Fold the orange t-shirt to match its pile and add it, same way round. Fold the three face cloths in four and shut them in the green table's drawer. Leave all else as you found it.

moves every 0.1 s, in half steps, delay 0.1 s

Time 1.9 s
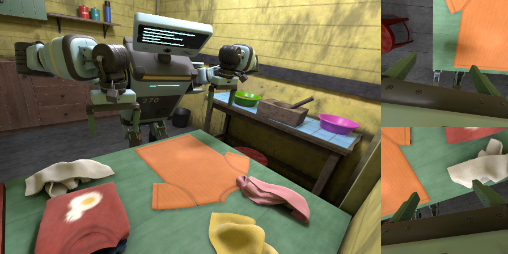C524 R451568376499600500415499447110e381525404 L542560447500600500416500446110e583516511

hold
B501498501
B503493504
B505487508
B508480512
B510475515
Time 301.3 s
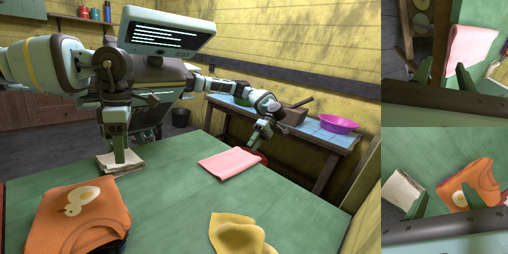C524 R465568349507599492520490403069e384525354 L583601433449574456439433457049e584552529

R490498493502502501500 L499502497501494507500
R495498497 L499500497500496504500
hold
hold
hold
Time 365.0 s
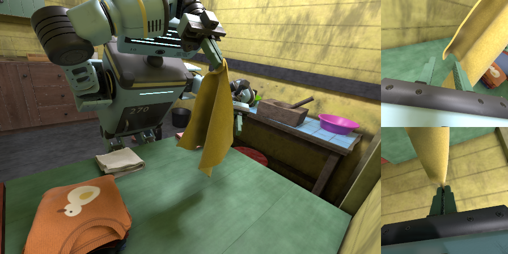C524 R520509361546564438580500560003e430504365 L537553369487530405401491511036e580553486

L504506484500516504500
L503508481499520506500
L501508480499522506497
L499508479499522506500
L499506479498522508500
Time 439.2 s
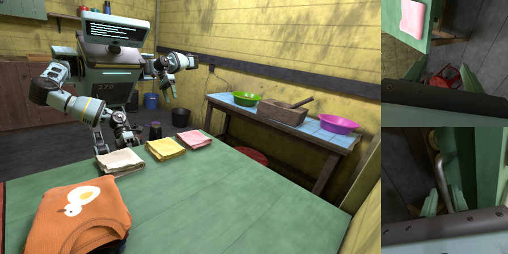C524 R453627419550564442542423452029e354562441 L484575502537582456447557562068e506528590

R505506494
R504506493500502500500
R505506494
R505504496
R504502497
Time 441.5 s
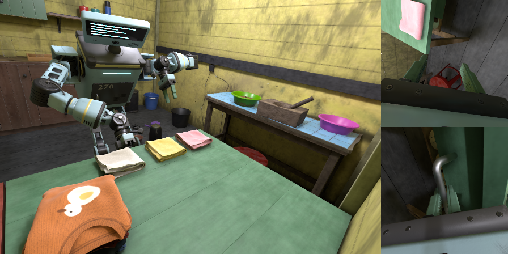C524 R453629420550564441543423452012e355563442 L484575502537582456447557562068e506528590

R474500529
R473500531
R473500531
R473500531
R473500531
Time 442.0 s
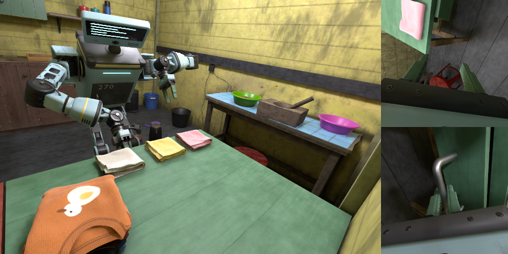C524 R445629428550564441542423452012e350564440 L484575502537582456447557562068e506528590

R472500533
R472500533
R472500533
R473500531
R472500533
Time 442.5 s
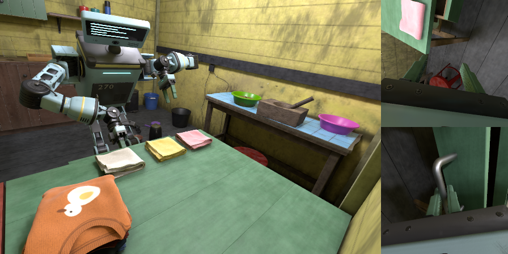C524 R437629438550564441542423452012e344566439 L484575502537582456447557562068e506528590

R472500533
R472500533
R472500533
R473502531
R473502531
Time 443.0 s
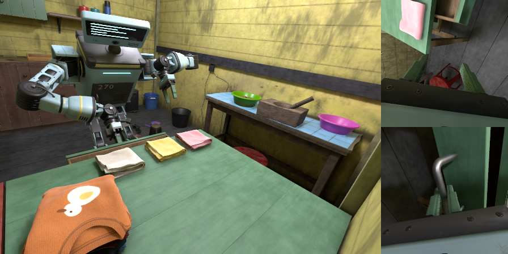C524 R430629446550564441542423452012e341568439 L484575502537582456447557562068e506528590

R470502532
R469502534
R470502532
R472502533
R473502531
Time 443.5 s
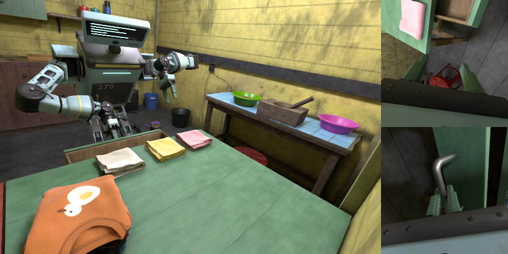C524 R423628455550564441542423452012e338571440 L484575502537582456447557562068e506528590

R475502528
R479502523
R482502518
R486502513
R491502509
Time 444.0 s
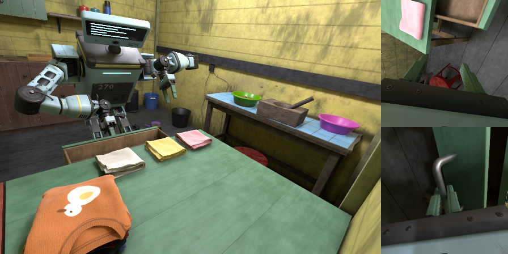C524 R417628462550564441542423452012e337574441 L484575502537582456447557562068e506528590

R495502506
R496502503
hold
hold
R498502499503500499505 L500500496500500500503
R498502499503500499515 L503502490500500500504
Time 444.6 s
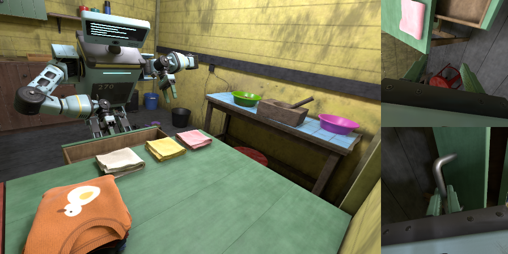C524 R416628463550564441542423452012e337574441 L484575502537582456447558562068e506528590

L505504485499500497500
R501496503 L507506481497500496503
R490486515505500503500 L509508478496500498500
R479474528512500508504 L513510475496500498503
R481466520514502512500 L511510474496500498500
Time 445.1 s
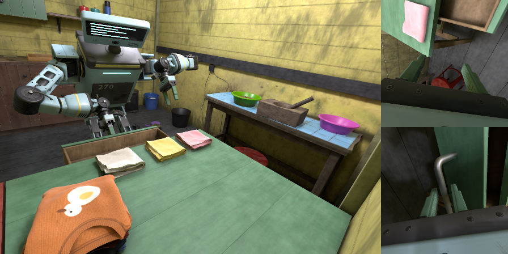C524 R414627465549567444543425449031e336574441 L486576497539580455448560561078e506529587

R488462505518502514504 L511508474496500498500
R494460495520500514500 L510510476497500496500
R496460491519500516504e491450487 L511510474497500496505
R497462489519500516500 L511510474496500498500
R498460486517500515508 L512510477496500498500
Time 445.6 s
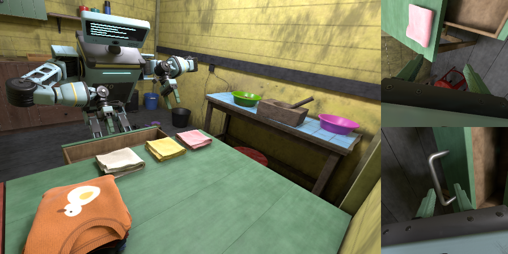C524 R411615465537582457553443437039e333562437 L489579489541578452449563559083e505532582

R499458484512500511500 L512510477497500496500
R497458479508500506509 L510512476497500496505
R499456470 L510512476496500498500e496500487
R501452462500500500509 L512510477496500498500e496500487
R504452457 L514510478497500496500
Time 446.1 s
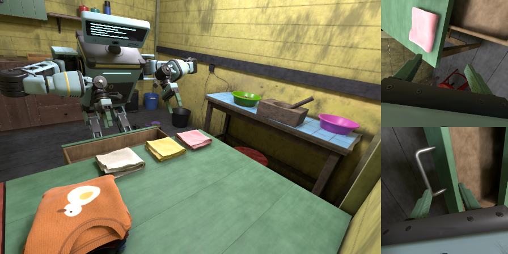C524 R411603458532587463556451433065e328553436 L493582483543576450451566557088e504533578

R506454454500500500509 L511514479496500498500
R509460451 L511514479
R512466450500500500507 L511514479498500499503
R514478451498500499500 L511512479
R516488452497500496500 L511514479
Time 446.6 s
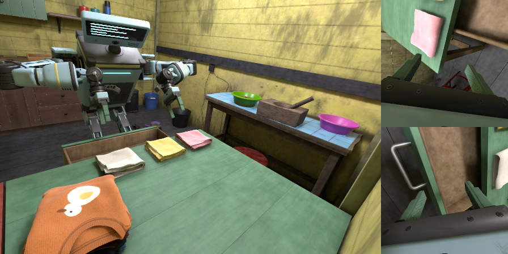C524 R414593445532587463556451433081e324549436 L496586477544574449452567556091e503536574

R519496454496500495500 L512514477498500499500
R521500455494500495504e500498500 L513514480
R524502454492500494500e498498499 L513516480
R524504449490500493503 L511516479498500499500
R525508447492500494500 L511516479
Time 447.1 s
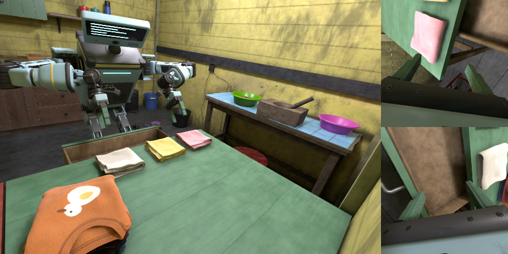C524 R419593433536583458554445436088e324549437 L499590471544573449452568556091e503538571

R526506448493500492500 L510516480499500497503
R529506447493500492500 L510518480
R528508449492500494504 L513518480498500499500
R529508447492500494500 L513518480
R529508447492500494503e516504499 L510518480
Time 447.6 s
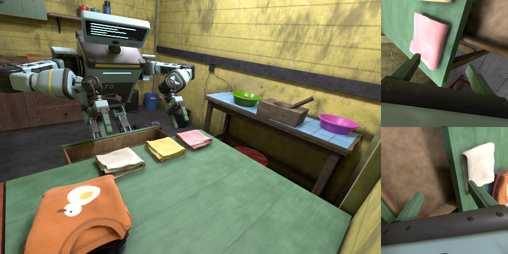C524 R426595418541578453550437440092e326552436 L502595466545572448453569555094e501542567

R527510451492500494500e516504499 L510518480
R527510451491500491500e518510500 L512518481498500499500
R527514455493500492500 L512518481
R528516458496500495500 L512520481498500499500
R527520464 L511518483e493506487
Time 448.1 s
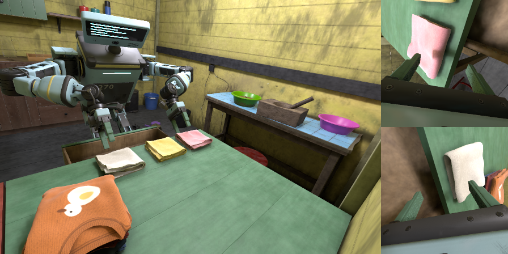C524 R434599405546572448546430445095e331554436 L505600461546572447453570554094e499545563

R523524472498500499500 L507516486
R517522480 L505512489498500499500
R513516488 L505510494
R507508495
L501500498
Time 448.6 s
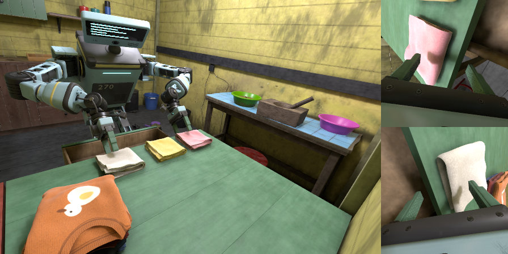C524 R439604399546571447546430446095e337557437 L507603458546571447454571554094e498547560

L498500499
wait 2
R500504500
R500508500
R500510500
R500510500
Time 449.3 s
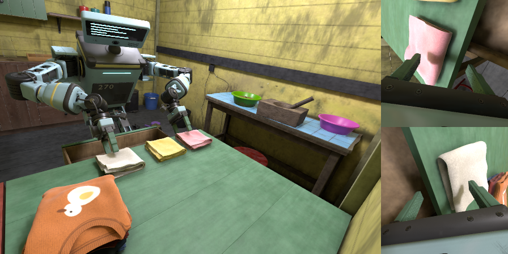C524 R439605399546571447546430446095e337557437 L507603457546571447454571554094e498548560

R500510500
R500510500
R500510500
R498510499
R498510499
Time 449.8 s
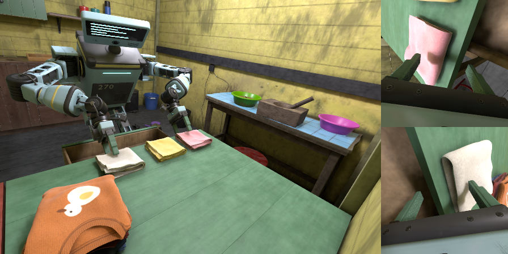C524 R439607399546571447546430446095e338559437 L507603457546571447454571554094e498548560

R501510498
R501510498
R500512500
R500512500
R500510500
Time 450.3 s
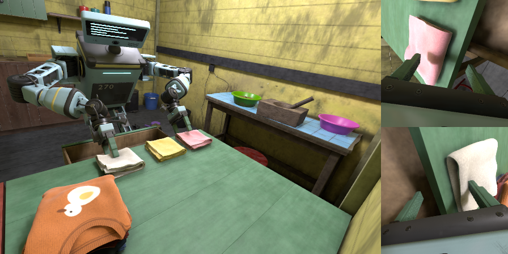C524 R439610399546571447546430446095e338560438 L507603457546571446454571554094e498548560

R500500500
hold
hold
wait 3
L500502500
L500506500
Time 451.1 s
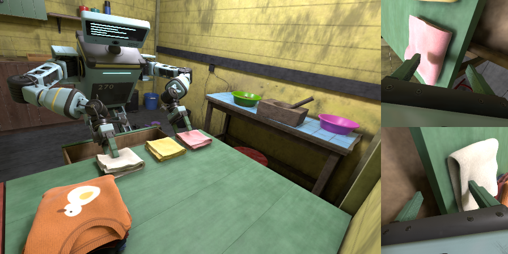C524 R439610399546571447546429446095e338560438 L507603457546571446454571554094e498548560

L500510500
L500510500
L500510500
L501510498
L501510498
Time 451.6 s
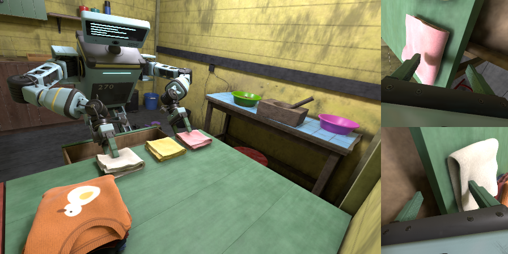C524 R439610399546571447546429446095e338560438 L507605458546571446454571554094e498549560

L500510500
L500510500
L500510500
L500510500
L500512500
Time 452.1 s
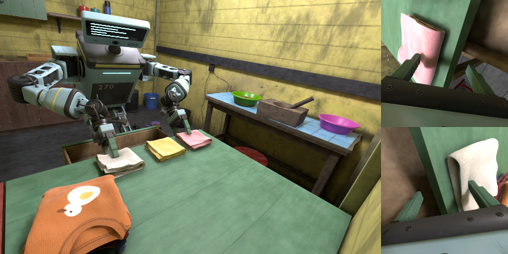C524 R439610399546571447546429446095e338560438 L507608457546571446454571554094e497550560

L500512500
L500512500
L500510500
hold
R500500500500500500500 L500500500
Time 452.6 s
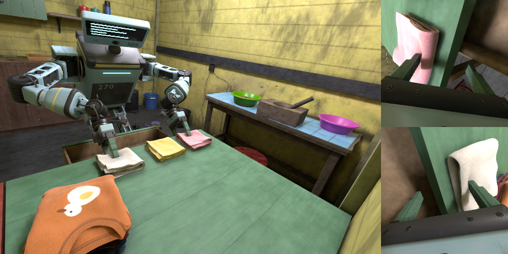C524 R439610399546571447546429446095e338560438 L507611457546570446454571553095e497552560

hold
hold
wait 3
R498502504 L498502504
R495502506 L495502506
R490502511 L490502511
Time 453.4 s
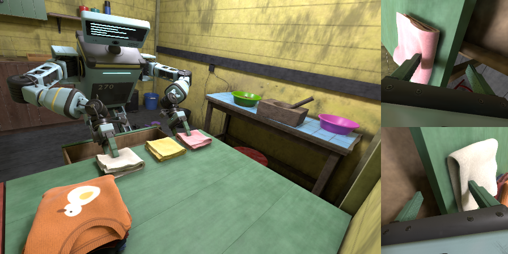C524 R439610399547571447545429446095e338560437 L506610458546570446454571553095e497552560

R487502516 L487502516
R484502519 L486502518
R483502520 L484502519
R483504520 L483502520
R484504519 L483502520
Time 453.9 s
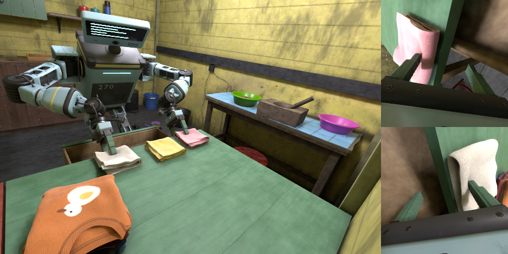C524 R435610403547570446545429446095e333561437 L503610462546570446454571553095e499552562

R483502516499500502500 L486504520
R485502517 L487504516
R490504515 L489502512
R494504508 L491502509
R496502503
